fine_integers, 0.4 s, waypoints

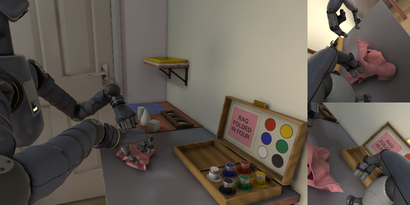R 454 -167 862, 41 13 -90, 79 44 42, 36, tips 15 21 124, 24 72 125, 6 73 125, -10 40 66, -22 39 59. L 440 33 845, 20 -21 -96, -12 96 -24, 38, tips 15 -20 125, 23 -73 125, 6 -74 125, -10 -40 66, -21 -39 60. Base. Camera 307 -790 1216, 28 92 -26, 96 -29 0
45434,-16730,86177,14519,24044,4732,3630,1509,2115,12449,2364,7237,12514,587,7253,12496,-952,4045,6644,-2151,3894,5938,43966,3311,84452,-2142,29316,-3407,3779,1537,-2037,12458,2330,-7275,12518,612,-7358,12490,-961,-3985,6621,-2128,-3902,5951,0,0,0

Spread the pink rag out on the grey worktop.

45985,-14054,86255,16878,24065,3793,3591,1518,2160,12398,2362,7296,12535,585,7270,12501,-952,4047,6657,-2133,3894,5938,41159,-120,84227,-1183,31386,-13,3801,1549,-2013,12459,2327,-7281,12515,609,-7365,12486,-967,-3984,6627,-2112,-3903,5961,7,0,-1
